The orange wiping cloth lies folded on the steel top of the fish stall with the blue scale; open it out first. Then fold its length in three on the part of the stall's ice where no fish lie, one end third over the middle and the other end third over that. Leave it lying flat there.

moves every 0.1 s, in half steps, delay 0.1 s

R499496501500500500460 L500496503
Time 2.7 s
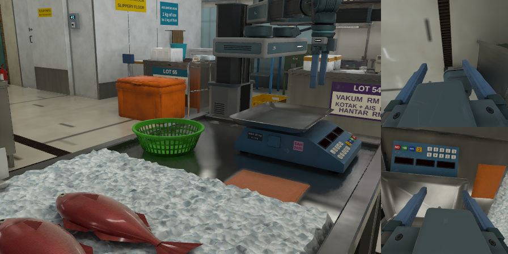C515 R601541519500600500444500417080e597478545 L782541646501600501443501418080e761478660

R483496483497500497500
R456496453493500490500
R434494424490500485500
R420492407488498481500
R414490402487498479500 L499496501
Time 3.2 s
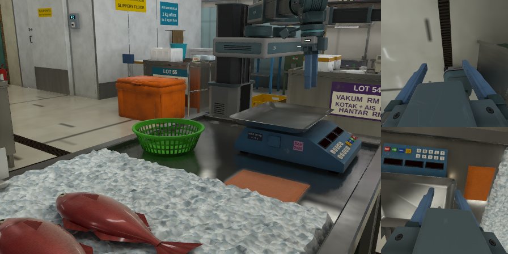C515 R589541505510599494444500417040e581478535 L782541646501600501443501418080e761478660

R412486400485500481500
R414484402485500481500
R415482400485500481500
R417480402485498481500
R414478402485498481500
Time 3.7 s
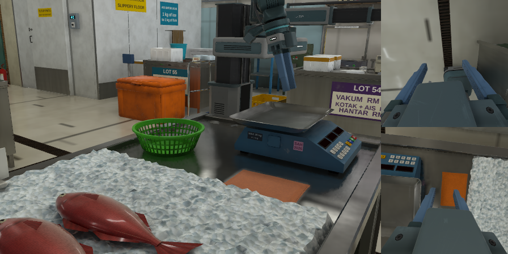C515 R568538480526595483445500417040e557478519 L782541646501600501443501418080e761478659

R424478414487500482500
R442480434490500485500
R464486460494500492500
R484492485
hold
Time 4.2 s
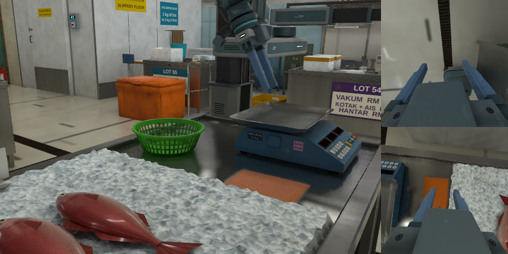C515 R552535461538589476445500416040e534478503 L782541646501600501443501418080e761478660

hold
hold
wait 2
R500500503e499506501 L500504503e500506500
R499508504499500499500e499514501 L500512503e500514500
R499520504e499524501 L500522503e500524500
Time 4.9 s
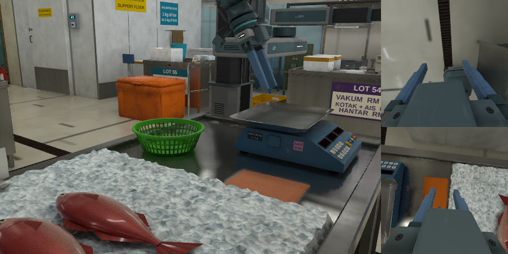C515 R552535462538589475445500416040e534480503 L782542646501600501443501418080e761480659

R499528501e500532500 L499530504e499532501
R499536501e503540497 L499538504e499540501
R500544503e503544497 L499546501e500544500
R500552503e507544496 L499554501e500544500
R500554503e507544496 L500556503e500544500
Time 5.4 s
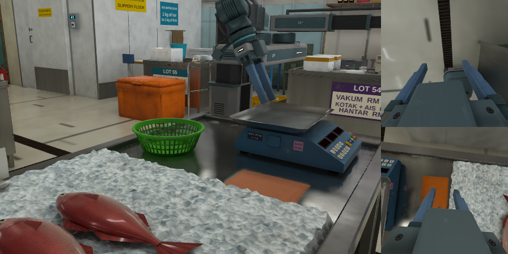C515 R552545462538589475445500416040e534490503 L782552646501600501443501418080e761490659

R500552503e504544496 L500556503e500544500
R499548504e501544499 L500554503e500544500
R499550504e501544499 L500556503e500544500
R499550501e501544499 L500556503e500544500
R500550503e503544497 L500556503e500544500
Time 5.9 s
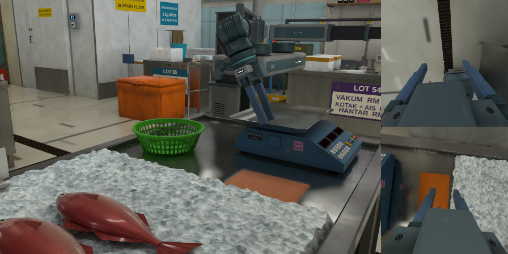C515 R552558462537590476445500416040e534503503 L782564646501600501443501418080e761503660

R500550503e501544499 L499556501e500544500
R500548503e501544499 L499554501e500544500
R499550501e501544499 L499556501e500544500
R499550501e501544499 L500554503e500544500
R500548503e500544500 L500554503e500544500
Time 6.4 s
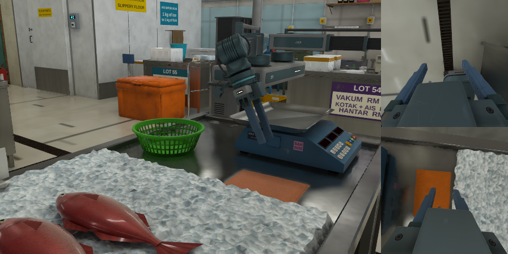C515 R552571462537590476445500416040e534515502 L782577646501600501443501418080e761515659

R500550503e501544499 L500556503e500544500
R497548503e501544499 L500554503e500544500
R499550501e501544499 L500556503e500544500
R500550503e501544499 L500554503e500544500
R500550503e501544499 L499556501e500544500
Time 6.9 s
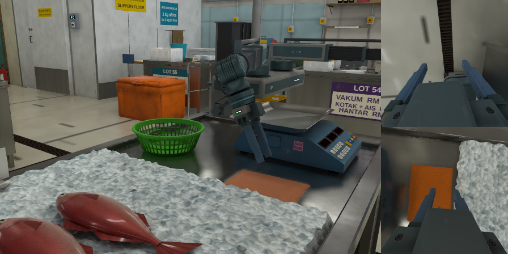C515 R552582462537590476445500416040e534525503 L782588646501600501443501418080e761525659

R500548503e501544499 L499554501e500544500
R499548501e500544500 L499554501e500544500
R499546501e500544500 L500552503e500544500
R500542503e497544503 L500548503e500544500
R500532503e496540504 L500538503e500540500
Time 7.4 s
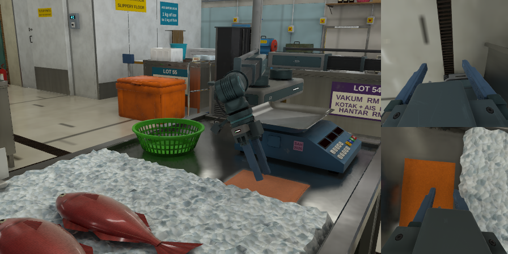C515 R552594462537590476445500416040e534538503 L782601646501600501443501418080e761538659

R499520501e497526503 L500524503e500526500
R499508501e500512500 L499510501e500512500
R500498503 L499500501
hold
hold
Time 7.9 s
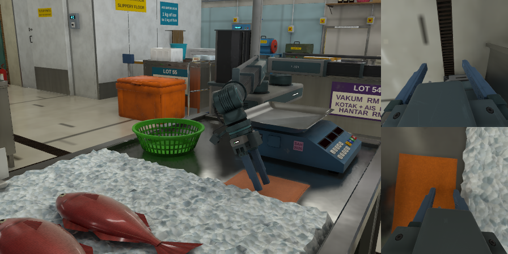C515 R552600462539589475445500416040e533544503 L782607646501600501443501418080e761544659

L500496503
hold
R496496504
R492496509
R490494510
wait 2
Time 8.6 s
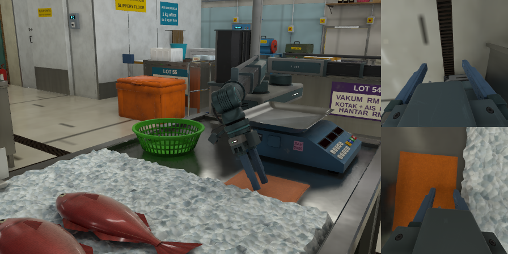C515 R551600463539589475445500416040e532544504 L782607646501600501443501418080e761544660

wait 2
R500496503
R500498503 L499498501
R499500501 L499500501
R499500501 L500502503
R499502501 L500504503
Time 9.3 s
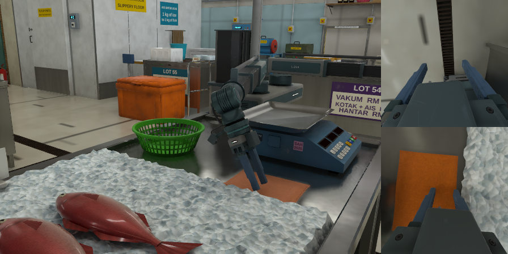C515 R551601463538589475445500416040e532545504 L782608646501600501443501418080e761545659

R500502503 L500504503
R500504503 L499504501
R500504503 L499506501
R500504503 L499506501
R499506501 L500506503
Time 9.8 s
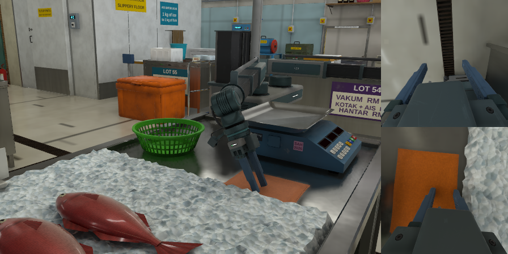C515 R551603463538589475445500416040e532547504 L782610646501600501443501418080e761547660

R499506501 L500506503
R499506501 L501508501
R499496501e500498500 L500494500e500498500
hold
hold
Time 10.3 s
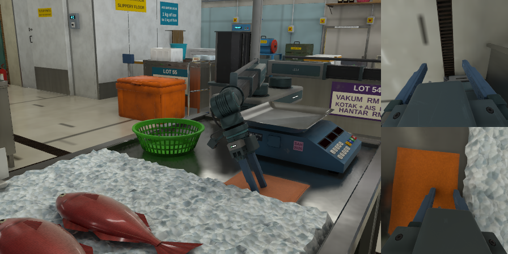C515 R551604463539589475445500416040e532547504 L782610646501600501443501418080e761547659

R501496501
hold
R500496503500500500490
R500496503500500500490
R500496503500500500490
hold
R500496503500500500490
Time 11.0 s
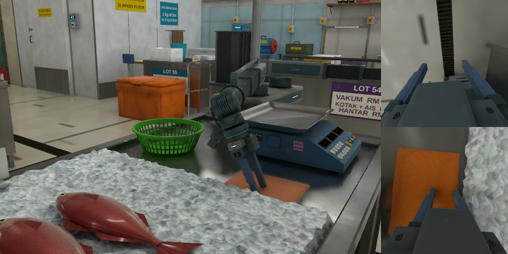C515 R551604463538589475445500416036e532548504 L782610646501600501443501418080e761548659

R499496501500500500490
R499496501500500500490
R499496501500500500490
R500496503500500500490
R500496503500500500490
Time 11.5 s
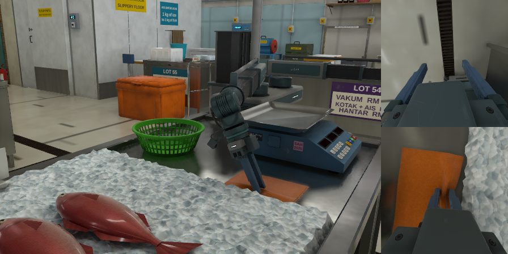C515 R551604463538589475445500416020e532548504 L782610646501600501443501418080e761548659

R500496503500500500491
R501496501500500500495
hold
L499498501
R499496501
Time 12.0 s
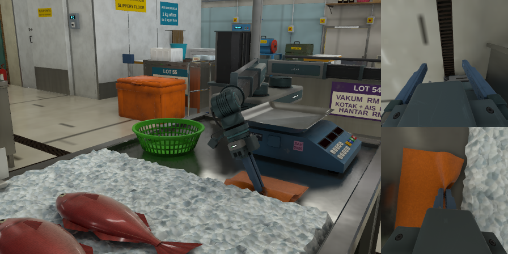C515 R551603463539589475445500416004e532548504 L782610646501600501443501418080e761548659

hold
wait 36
R497496500490500507500
R496494499479500513500
R496490499472500518500
R496484496469500521500
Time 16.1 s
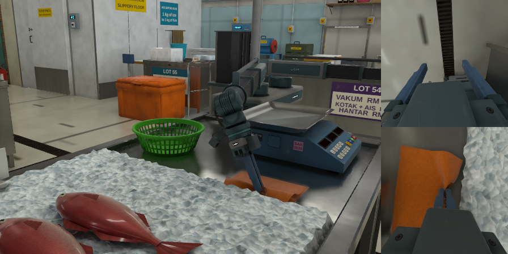C515 R550603462532588464446486417003e536548510 L782610646501600501443501418080e761548659

R497478497467500521500
R497472497467500521500
R494468497467500521500
R494464494467502521500
R491458495468502522500
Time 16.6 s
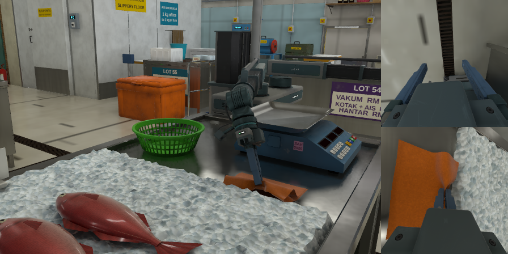C515 R549598461517579442451455425003e543548522 L782610646501600501443501418080e761548659

R491454495468504522500
R487450493468506522500
R483446489469508521500
R470446482471512519500
R454446473474518519500
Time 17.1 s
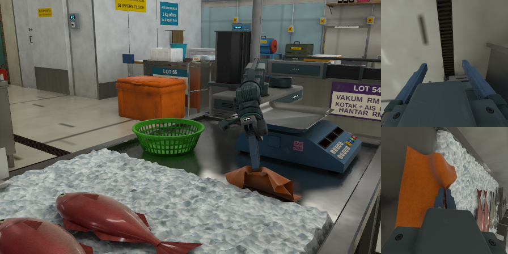C515 R545585457497559419460425447003e551548533 L782610646501600501443501418080e761548659

R434454459479524516500
R417466451485530510500
R412476453490536505500
R423486462494538500500
R437492473497538500500
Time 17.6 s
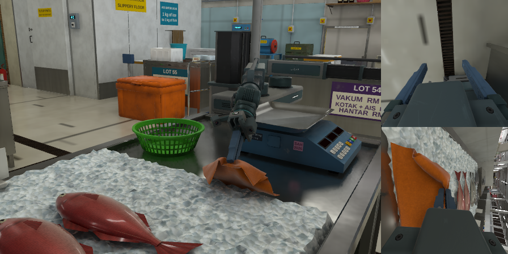C515 R525578446469548418455417468003e548548523 L782610646501600501443501418080e761548659

R444494483499540499500
R453494491499540499500
R456496494500540497500
R460498498498538496500
R465500500498538496500
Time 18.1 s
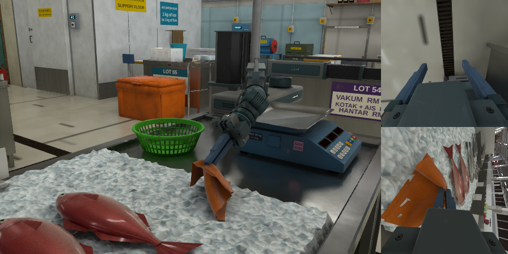C515 R512578442443548433445417487003e551548510 L782610646501600501443501418080e761548659

R465502502498538493500
R465502505498538493500
R462504511497538492500
R464504515495538490500
R461506521494536489500
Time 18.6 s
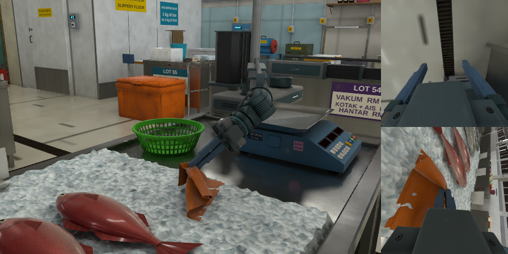C515 R503580443427552455439421509003e551548497 L782610646501600501443501418080e761548660

R460510528493536487500
R460512536490534485500
R461516541487530482500
R461520541484524479500
R461524538482520475500
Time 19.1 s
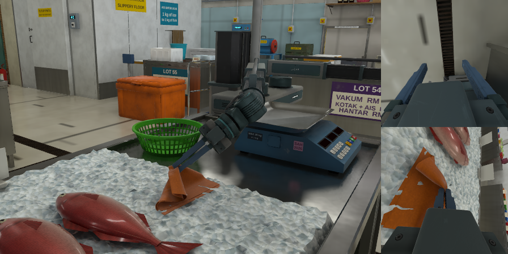C515 R493585451424558471435432533003e545548495 L782610646501600501443501418080e761548659

R461526535479516472500
R464524529478512471500
R465522525478508471500
R467520524477504470500
R468516522477502470500
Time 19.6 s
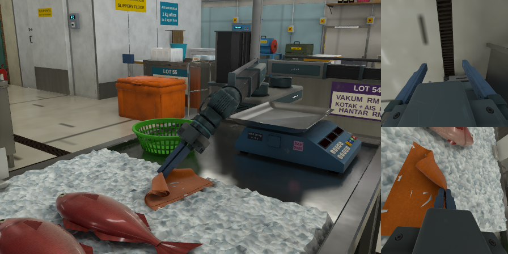C515 R483593459439571465424462553003e527548507 L782610646501600501443501418080e761548660

R470512523475502471500
R471508519475502471500
R471504519475502471500
R475500518480502475500
R482496513484502482500
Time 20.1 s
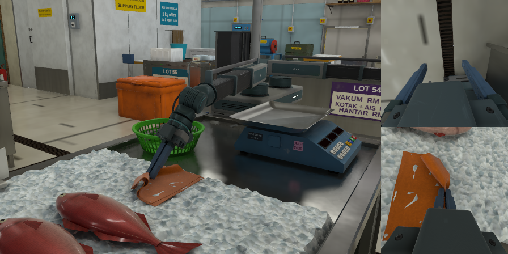C515 R475595464456576452420492559003e513548518 L782610646501600501443501418080e761548659

R490496507
R496496504497500497500
L500498503
hold
hold
